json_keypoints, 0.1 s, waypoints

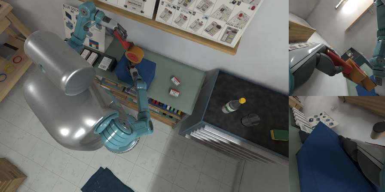R 387 112 985, 20 39 -90, 43 79 43, 30, tips 54 104 74, 27 145 96, 5 155 100. L 382 155 1354, 20 -51 -84, -29 79 -54, 16, tips 15 -30 124, 23 -61 125, 4 -61 126. Base. Camera 59 -374 2072, 23 25 -94, 72 -69 -1
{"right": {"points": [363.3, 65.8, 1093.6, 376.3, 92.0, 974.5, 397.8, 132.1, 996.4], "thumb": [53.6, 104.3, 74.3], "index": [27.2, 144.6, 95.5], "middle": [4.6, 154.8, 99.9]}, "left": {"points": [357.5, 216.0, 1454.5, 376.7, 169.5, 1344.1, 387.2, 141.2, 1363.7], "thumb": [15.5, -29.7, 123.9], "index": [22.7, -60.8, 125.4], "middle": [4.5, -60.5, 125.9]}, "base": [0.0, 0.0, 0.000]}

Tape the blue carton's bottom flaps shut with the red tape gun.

{"right": {"points": [362.5, 65.9, 1086.4, 374.3, 90.3, 967.0, 395.2, 129.1, 986.8], "thumb": [58.5, 101.6, 76.1], "index": [26.3, 140.2, 100.8], "middle": [4.0, 151.2, 104.1]}, "left": {"points": [363.9, 201.9, 1453.3, 385.9, 149.9, 1346.9, 392.2, 133.3, 1358.5], "thumb": [20.0, -57.1, 113.7], "index": [19.8, -41.2, 117.0], "middle": [4.8, -50.5, 121.1]}, "base": [0.1, 0.0, 0.000]}
